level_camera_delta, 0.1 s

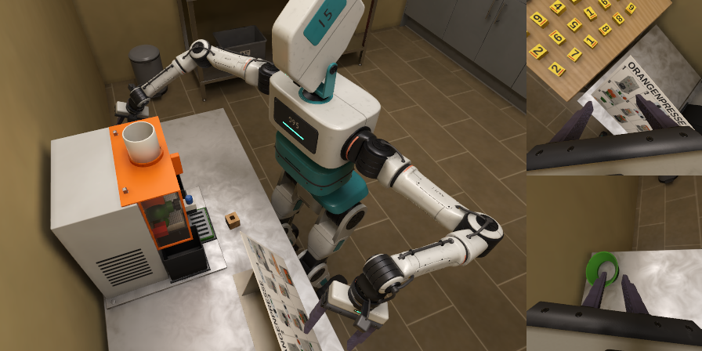R -626 1072 1234, -55 80 24, 82 47 32, 36. L 161 911 286, -30 94 -16, -93 -25 27, 101. Base. Camera 1190, 0 75 66, 100 0 0

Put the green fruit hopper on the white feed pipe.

R492519506 L500500500
